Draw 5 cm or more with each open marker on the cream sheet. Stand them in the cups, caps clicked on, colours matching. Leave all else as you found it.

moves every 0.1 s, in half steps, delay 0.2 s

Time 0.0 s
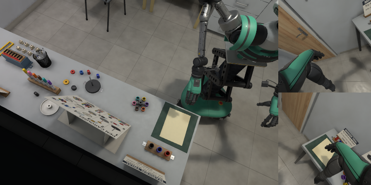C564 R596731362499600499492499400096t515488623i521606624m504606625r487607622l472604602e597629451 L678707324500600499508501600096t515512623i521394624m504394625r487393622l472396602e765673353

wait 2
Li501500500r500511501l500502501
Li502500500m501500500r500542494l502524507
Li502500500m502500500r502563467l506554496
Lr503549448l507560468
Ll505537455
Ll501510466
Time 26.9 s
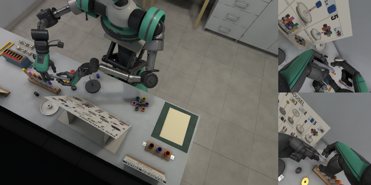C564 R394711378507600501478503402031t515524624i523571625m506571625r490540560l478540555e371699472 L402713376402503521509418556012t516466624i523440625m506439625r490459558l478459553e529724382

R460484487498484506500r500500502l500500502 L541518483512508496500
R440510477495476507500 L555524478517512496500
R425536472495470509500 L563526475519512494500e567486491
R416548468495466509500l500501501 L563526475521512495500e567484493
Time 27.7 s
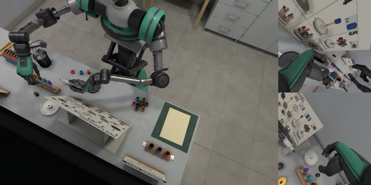C564 R373711370499600499506499400035t515522625i523571625m507572625r490541566l479539559e371698471 L419720370405502532511408539012t515466624i523440625m506439625r490458557l478459552e547721381

R450588507500466500500 L520472499516506519500
R456594513501466496500 L517470500516506519500
R458594516503466497500 L516472497513504516500
R462592516503468497500 L511480498510504512500
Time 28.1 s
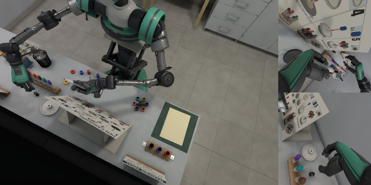C564 R360727368497600498530499405035t515522625i523571625m507572625r490541566l479539559e373701469 L425716368408489536521406526012t515466624i523440625m506439625r490458557l478459552e553721383

R469578514503472499500 L506486500507502509500
R477554509503480499500
R487530506500488500500
hold
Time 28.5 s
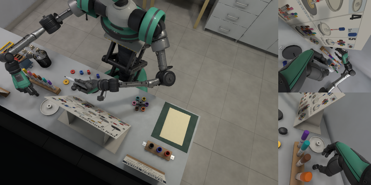C564 R352745372500600500550500414035t515522625i523571625m506572625r490541566l479539559e376704464 L428712368410478537531407518012t515466624i523440625m506439625r490458557l478459552e556722385

R497502501
hold
hold
R500506500
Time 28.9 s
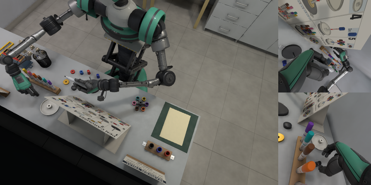C564 R351749372500600500555500417035t515522625i523571625m507572625r490541566l479539559e377704462 L428711368410477537531407518012t515466624i523440625m506439625r490458557l478459552e556722385

R497516501
R493530502502500501500
R493538502t500504500i500498501m500498501
R496544500t500509500i500493501m500493501 Li500503500m501504499
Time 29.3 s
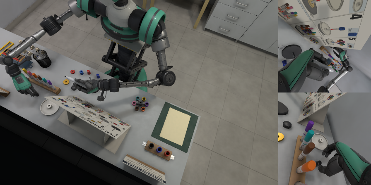C564 R350750372500600500555500416035t515522625i523571625m506572625r490541566l479539559e377704461 L428711368410477537531407518012t515466624i523440625m506439625r490458557l478459552e556722385

R497542501t500512500i500488500m500488500
R497532501t500504499i500497499m500498499
R499520502t501508498i500495499m500496499r500500497l500500498
R500510500t500501500i500499500m500499500r499500500l501500500
